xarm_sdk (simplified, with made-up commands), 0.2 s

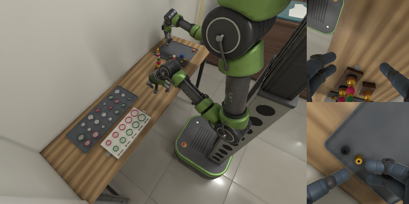R 636 -360 870, 0 0 -100, -78 62 0, 22, tips 0 -20 130, 12 19 130, -12 19 130. L 376 144 936, 10 -25 -96, 93 37 0, 71, tips 0 45 145, 12 -43 146, -12 -43 147. Base. Camera 29 603 1629, 38 -42 -82, -82 -57 -8
right.set_servo_cartesian([636.4, -359.6, 869.8, -179.8, 0.2, -128.6])
right.set_gripper_position(148)
right.move_thumb(0.0, -20.1, 129.6)
right.move_index(11.5, 18.9, 130.4)
right.move_middle(-11.5, 18.9, 130.5)
left.set_servo_cartesian([375.6, 144.2, 936.3, 179.9, 15.9, 111.4])
left.set_gripper_position(480)
left.move_thumb(0.0, 45.0, 145.3)
left.move_index(11.5, -43.5, 146.4)
left.move_middle(-11.5, -43.3, 146.9)
base.move(0.0, 0.0, 0.0)

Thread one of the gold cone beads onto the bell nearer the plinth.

right.set_servo_cartesian([636.6, -359.2, 859.9, -179.8, 0.2, -128.5])
right.set_gripper_position(149)
right.move_thumb(0.0, -20.2, 129.3)
right.move_index(11.5, 18.9, 130.2)
right.move_middle(-11.5, 18.9, 130.2)
left.set_servo_cartesian([376.0, 143.9, 936.2, 179.9, 15.9, 111.4])
left.set_gripper_position(483)
left.move_thumb(0.0, 44.6, 145.2)
left.move_index(11.5, -43.2, 146.4)
left.move_middle(-11.5, -43.2, 146.8)
